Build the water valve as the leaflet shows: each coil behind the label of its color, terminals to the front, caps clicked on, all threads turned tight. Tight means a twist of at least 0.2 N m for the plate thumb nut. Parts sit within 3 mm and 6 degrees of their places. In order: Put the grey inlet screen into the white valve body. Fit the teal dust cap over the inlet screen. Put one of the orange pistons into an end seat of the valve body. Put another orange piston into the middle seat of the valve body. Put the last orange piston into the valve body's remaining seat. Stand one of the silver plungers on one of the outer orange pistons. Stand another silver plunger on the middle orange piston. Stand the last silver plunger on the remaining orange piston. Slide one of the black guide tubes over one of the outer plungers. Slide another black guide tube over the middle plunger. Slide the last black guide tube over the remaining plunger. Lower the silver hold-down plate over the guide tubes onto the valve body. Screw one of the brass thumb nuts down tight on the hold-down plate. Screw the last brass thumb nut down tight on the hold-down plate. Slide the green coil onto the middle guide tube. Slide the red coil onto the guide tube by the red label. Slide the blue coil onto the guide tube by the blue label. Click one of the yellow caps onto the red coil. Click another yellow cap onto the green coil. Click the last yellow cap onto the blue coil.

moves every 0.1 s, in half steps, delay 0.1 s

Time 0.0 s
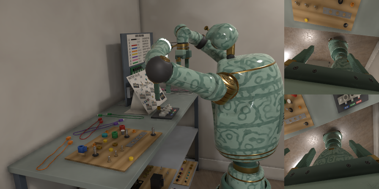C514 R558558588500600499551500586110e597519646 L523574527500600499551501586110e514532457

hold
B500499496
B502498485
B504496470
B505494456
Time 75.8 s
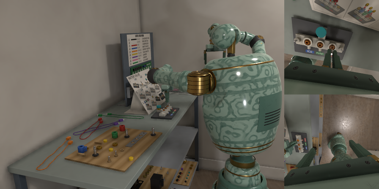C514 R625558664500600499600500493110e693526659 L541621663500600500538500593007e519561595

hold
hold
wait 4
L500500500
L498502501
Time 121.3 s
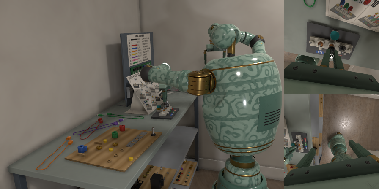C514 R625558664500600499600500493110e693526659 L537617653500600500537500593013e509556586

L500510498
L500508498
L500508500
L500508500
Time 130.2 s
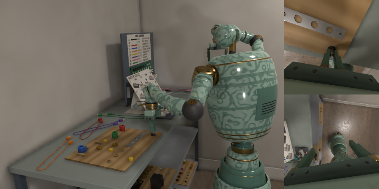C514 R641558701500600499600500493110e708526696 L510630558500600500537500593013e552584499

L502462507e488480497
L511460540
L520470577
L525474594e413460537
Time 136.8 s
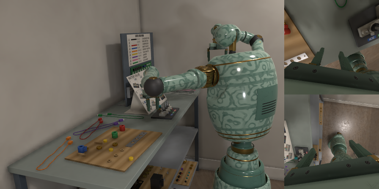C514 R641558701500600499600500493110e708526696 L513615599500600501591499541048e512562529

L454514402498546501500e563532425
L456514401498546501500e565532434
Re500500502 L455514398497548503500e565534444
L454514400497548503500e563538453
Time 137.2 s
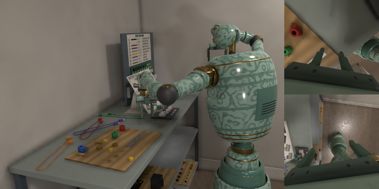C514 R641558701500600499600500493110e708527696 L503618578501600501600499507048e526569512

L454514400498548501500e558538463
L454512400498548501500e552536471
L458512403498546501500e544538482
L465518422498538501500e531536491
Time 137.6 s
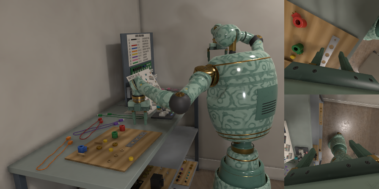C514 R641558701500600499600500493110e708527696 L493620557500600501596500471048e539577504

L476524447498528501500e519532498
L488526472498516501500e512528503
L496522491
L499512498
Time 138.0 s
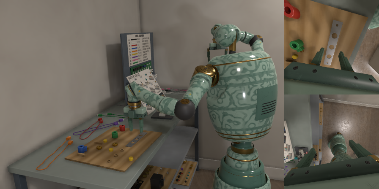C514 R641558701500600499600500493110e708527696 L489625548500600500589500454048e543584503

hold
L500500500
hold
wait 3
L500514500
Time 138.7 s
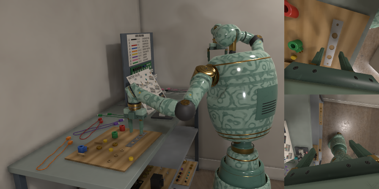C514 R641558701500600499600500493110e708527696 L488627548500600500589500454048e544585503

L500528502
L500534502
L500534500e509528506
L502526500
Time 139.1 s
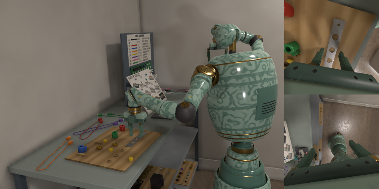C514 R641558701500600499600500493110e708527696 L488632548500600500589500454048e544588504

L502516500
L500508500
hold
hold
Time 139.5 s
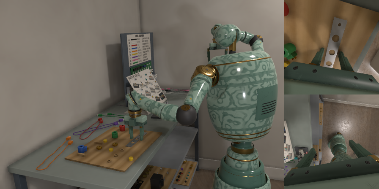C514 R641558701500600499600500493110e708527696 L488636548500600500589500454048e545591505

L500498500502502500460
L500500500502502500460
L500500500500500500467
hold
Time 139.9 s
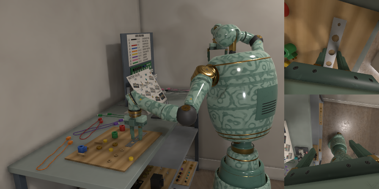C514 R641558701500600499600500493110e708527696 L488636548500600500589500454034e545591505

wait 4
L502502500
hold
hold
L500482500
L501460502e488478497
L510438519
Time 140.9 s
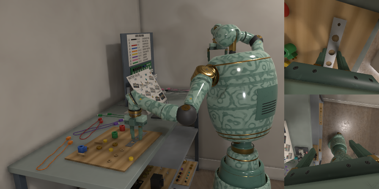C514 R641558701500600499600500493110e708527696 L488635548500600500589500454034e545590504

L521430542500498500500
L533448570e467452502
L542474590500498498500e457466516
L546482600500498498500e449468525
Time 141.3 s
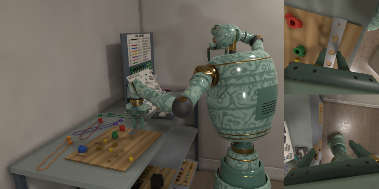C514 R641558701500600499600500493110e708527696 L493622557499600500589501455034e540581504

L548480600500498498500e440464537
L548480600500498498500e436466544
L547480602
L547480602502498499500
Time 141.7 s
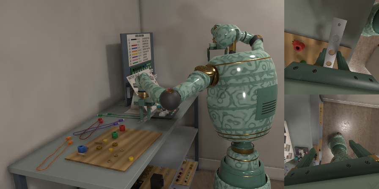C514 R641558701500600499600500493110e708527696 L502618579500600499590500456034e527573512

L547480602502498499500
L548478600502496499500
L550478601
L547478602502498500500
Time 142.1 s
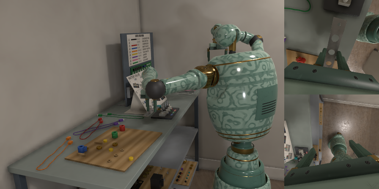C514 R641558701500600499600500493110e708527696 L513614600500600500591500458034e512564528

L547478602
L548478600500498498500e468452616
L548478600e482450619
L547478602502496500500e493456616
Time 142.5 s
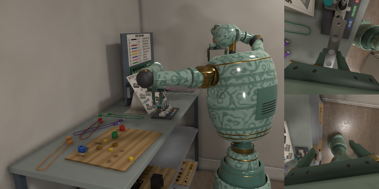C514 R641558701500600499600500493110e708527696 L523610622500600499592499460034e503554553

L547482602e501466613
L546494598502498499500e511478610
L542510590502498499500e514488596
L528526562
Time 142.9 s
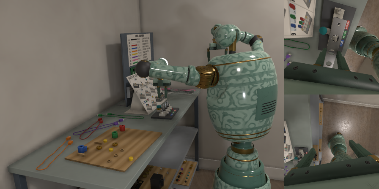C514 R641558701500600499600500493110e708527696 L533607644500600499592499462034e503546578

L515536532
L505532514
L501520504
L500508500
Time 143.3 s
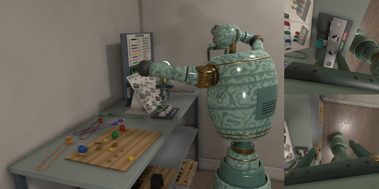C514 R641558701500600499600500493110e708527696 L537614653500600500593499462034e505548589

L500502498
hold
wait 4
L500500500
L498502501
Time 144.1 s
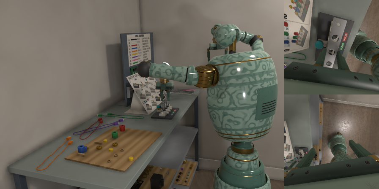C514 R641558701500600499600500493110e708527696 L537615653500600500593500462034e505549589

L498506501
L498508500
L500508498500498502500
L500510498
